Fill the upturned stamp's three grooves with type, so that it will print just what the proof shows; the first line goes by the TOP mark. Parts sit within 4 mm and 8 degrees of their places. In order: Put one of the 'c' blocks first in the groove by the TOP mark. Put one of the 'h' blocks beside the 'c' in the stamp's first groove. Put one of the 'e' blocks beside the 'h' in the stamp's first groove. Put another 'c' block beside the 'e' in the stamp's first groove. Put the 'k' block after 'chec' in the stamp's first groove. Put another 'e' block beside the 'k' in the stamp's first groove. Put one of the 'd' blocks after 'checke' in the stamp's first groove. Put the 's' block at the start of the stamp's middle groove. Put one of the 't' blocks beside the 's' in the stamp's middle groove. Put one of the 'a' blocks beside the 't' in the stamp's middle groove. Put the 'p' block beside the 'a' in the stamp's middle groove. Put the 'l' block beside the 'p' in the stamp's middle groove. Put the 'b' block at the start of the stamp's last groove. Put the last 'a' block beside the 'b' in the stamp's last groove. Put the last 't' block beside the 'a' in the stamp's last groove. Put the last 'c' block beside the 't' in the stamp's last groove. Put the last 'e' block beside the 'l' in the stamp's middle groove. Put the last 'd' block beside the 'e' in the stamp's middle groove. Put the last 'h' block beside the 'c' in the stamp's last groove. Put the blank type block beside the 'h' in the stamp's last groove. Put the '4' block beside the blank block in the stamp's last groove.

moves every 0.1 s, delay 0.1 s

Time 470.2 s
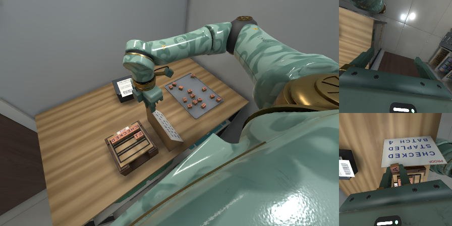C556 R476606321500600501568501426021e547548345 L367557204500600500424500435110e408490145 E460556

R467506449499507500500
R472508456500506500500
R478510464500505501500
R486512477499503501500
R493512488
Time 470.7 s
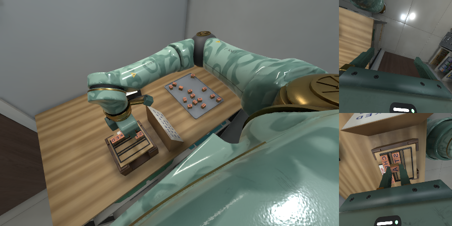C556 R461610298500600500559500419021e522555341 L367557204500600500424500435110e408490146 E460556

R497508496500501500500
R500504499
hold
hold
R500499500
hold
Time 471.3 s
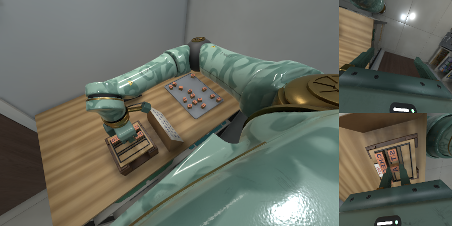C556 R460613296500600500558500419021e519558339 L367557204500600500424500435110e408490145 E460556

R500500500
R501502500
R502504500500499500500
R502507500
R502509500
R502509501
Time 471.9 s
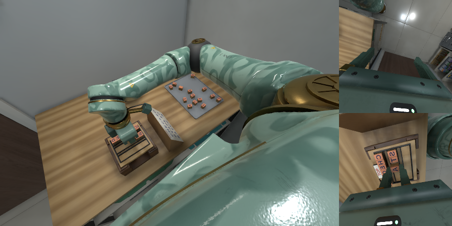C556 R461616296501600500559500419021e519559339 L367557204500600500424500435110e408490145 E460556

R502508501
R502508501
R501509500
R501511500
R501513500
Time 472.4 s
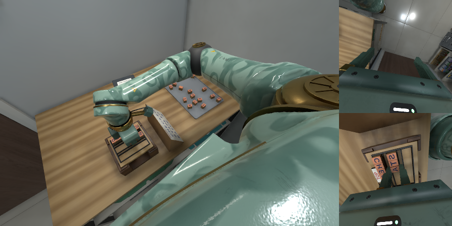C556 R461620296500600500559500419021e520562339 L367557204500600500424500435110e408490146 E460556

R501512500
hold
hold
R501506500
R500500500500500500510
R500499500500500500505
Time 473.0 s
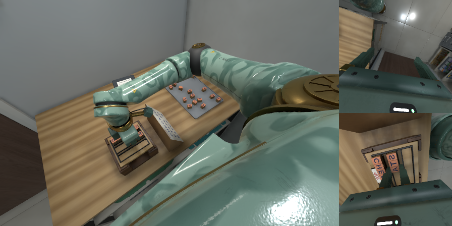C556 R461620296500600500559500419021e520562339 L367557204500600500424500435110e407490146 E460556

hold
hold
hold
hold
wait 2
R501493500
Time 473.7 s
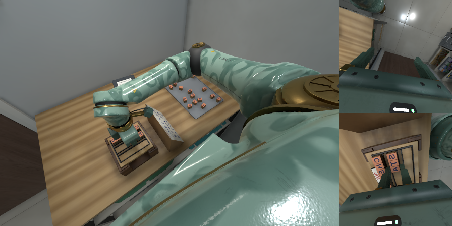C556 R461620296500600500559500419026e520562338 L367557204500600500424500435110e408490145 E460556

R501487501
R503482505
R506481513499500500505
R513481530499501500500
R520484546500502500500
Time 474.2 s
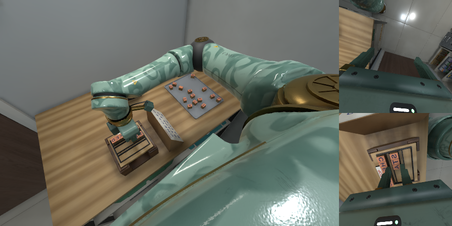C556 R462613299500600500559500419030e522558340 L367557204500600500424500435110e408490146 E460556

R524490555500502500500
R526496559500503500500
R526500560
R526500560501502500500
R527500560501502499500
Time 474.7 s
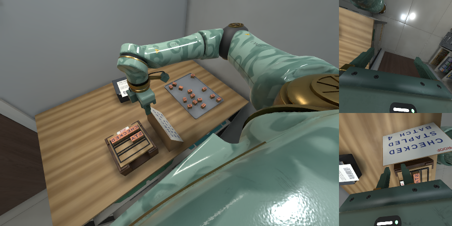C556 R474609327500600499556499417031e545551345 L367557204500600500424500435110e408490145 E460556

R527501560501503499500
R526509560501503500500
R526517560501502500500
R526523559500502500500
R526526558501502500500
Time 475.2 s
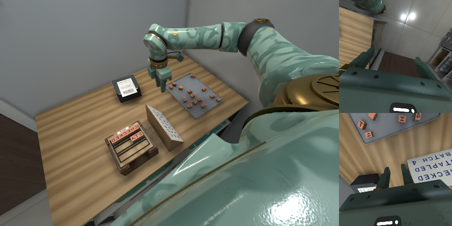C556 R488612359500600499552500415031e559549344 L367557204500600500424500435110e408490145 E460556

R522528550501502500500
R518529541
R511530527501501500500e489510500
R505529513
R501519504
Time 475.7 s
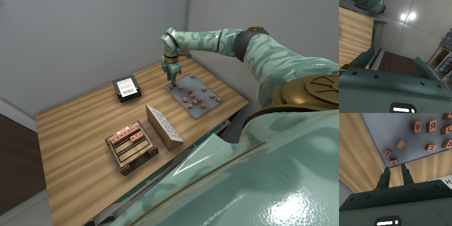C556 R498627383500600499550499413031e557554343 L367557204500600500424500435110e408490145 E460556

R500508501
hold
R499500499
hold
hold
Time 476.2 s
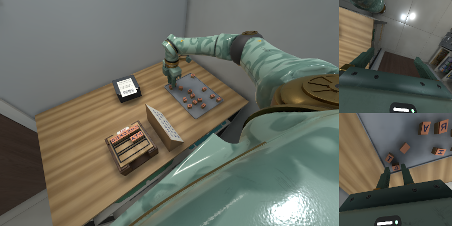C556 R498632384500600500549500413031e555556343 L367557204500600500424500435110e408490145 E460556

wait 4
R500500499
hold
hold
R500499500
R500501500
R500505499
R500508499
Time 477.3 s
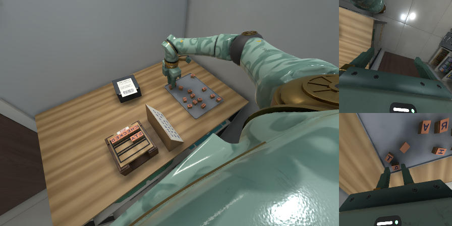C556 R498633384500600500549500413031e555556343 L367557204500600500424500435110e408490145 E460556

R500510500
R501509500
R501507500
R500504500
hold
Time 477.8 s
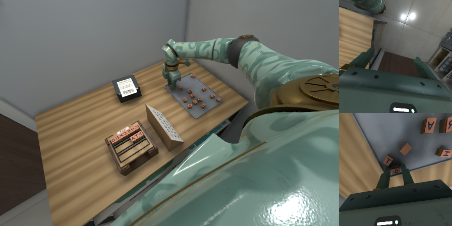C556 R498637384500600500549500413031e554558343 L367557204500600500424500435110e408490145 E460556

hold
R500499500500500500469
hold
hold
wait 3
R501492499
